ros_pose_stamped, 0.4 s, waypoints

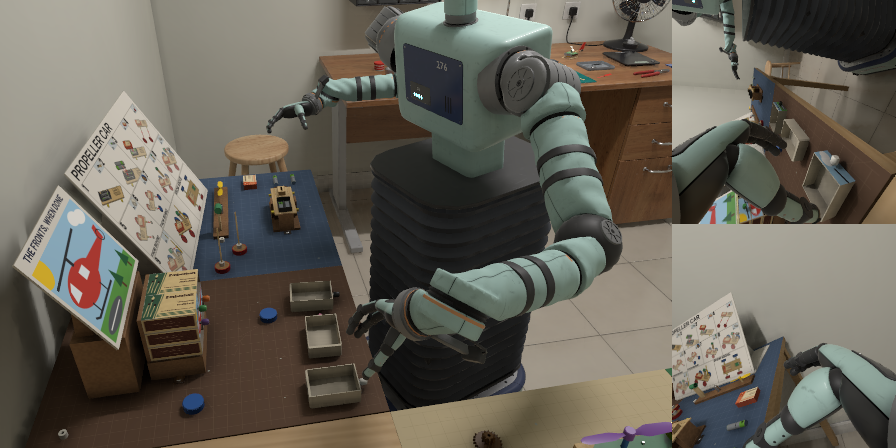R 244 -421 91, 55 78 -30, 80 -59 -5, 81, tips 13 -10 103, 18 89 104, 3 90 105. L 523 383 77, 53 -21 -82, 37 93 0, 70, tips 13 2 104, 18 -80 105, 4 -81 105. Base. Camera 843 856 637, -43 -74 -52, -86 51 -1
right_pose: {position: {x: 0.2439, y: -0.4206, z: 0.0911}, orientation: {x: -0.726, y: -0.348, z: -0.520, w: 0.286}}
right_gripper: {position: 0.0806}
right_thumb: {thumb_x: 0.0126, thumb_y: -0.0103, thumb_z: 0.1033}
right_index: {index_x: 0.0178, index_y: 0.0890, index_z: 0.1043}
right_middle: {middle_x: 0.0034, middle_y: 0.0896, middle_z: 0.1053}
left_pose: {position: {x: 0.5228, y: 0.3832, z: 0.0768}, orientation: {x: 0.181, y: 0.937, z: -0.055, w: 0.293}}
left_gripper: {position: 0.0699}
left_thumb: {thumb_x: 0.0129, thumb_y: 0.0022, thumb_z: 0.1043}
left_index: {index_x: 0.0178, index_y: -0.0801, index_z: 0.1053}
left_middle: {middle_x: 0.0036, middle_y: -0.0806, middle_z: 0.1051}
base: {forward: 0.0000, left: 0.0000, turn_left: 0.000}

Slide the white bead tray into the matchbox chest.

right_pose: {position: {x: 0.2438, y: -0.4209, z: 0.0909}, orientation: {x: -0.725, y: -0.348, z: -0.520, w: 0.286}}
left_pose: {position: {x: 0.5358, y: 0.3781, z: 0.0243}, orientation: {x: 0.177, y: 0.939, z: -0.055, w: 0.291}}
left_gripper: {position: 0.0697}
left_thumb: {thumb_x: 0.0129, thumb_y: 0.0002, thumb_z: 0.1044}
left_index: {index_x: 0.0178, index_y: -0.0787, index_z: 0.1052}
left_middle: {middle_x: 0.0036, middle_y: -0.0792, middle_z: 0.1051}
